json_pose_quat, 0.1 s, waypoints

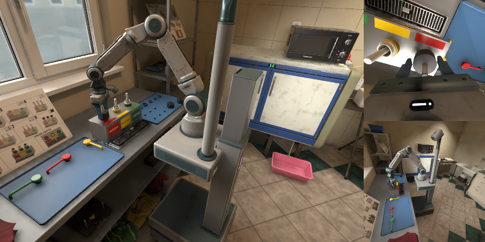R 506 210 962, 0 0 -100, -45 89 0, 66. Base. Camera -289 777 1483, 41 -74 -52, -86 -51 5
{"arm": {"position": [0.506, 0.210, 0.962], "rotation": [0.003, -0.233, 0.972, 0.001], "gripper": 0.066}, "base": [0.000, 0.000, 0.000]}

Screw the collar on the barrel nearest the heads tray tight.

{"arm": {"rotation": [0.002, -0.228, 0.974, 0.001], "gripper": 0.028}}
